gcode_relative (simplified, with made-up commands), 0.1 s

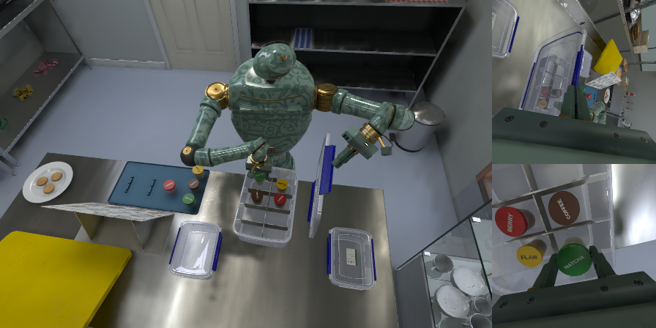R 367 -37 105, 0 0 -100, -12 -99 0, 55. L 509 232 426, 41 -65 -64, -6 -72 69, 2. Base. Camera 1062 34 1204, -57 -10 -82, -9 99 -7

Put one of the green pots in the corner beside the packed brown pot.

T1 G91 G1 X-0.1 Y-0.1 Z-13.7 A0.0 B-0.4 C0.0 S45.1
T2 G91 G1 X0.0 Y0.0 Z0.0 A0.0 B0.0 C0.0 S0.5
